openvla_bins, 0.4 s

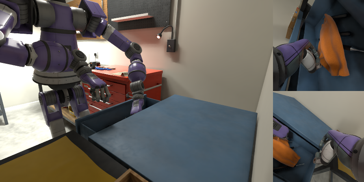R -153 54 637, 10 97 20, 81 4 -59, 15, tips 17 26 106, 17 68 108, 6 43 74, -10 40 66. L 23 187 801, 35 93 13, 35 -26 90, 0, tips 17 -39 106, 19 -51 107, 7 -45 63, -10 -42 56. Base. Camera 1156, 1 -96 -28

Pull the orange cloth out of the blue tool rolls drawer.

128 128 128 128 128 128 40 128 128 128 128 128 128 128 128 128 128 128 128 124 86 125 133 117 139 0 128 128 127 128 129 128 128 128 128 128 128 128 128 128 128
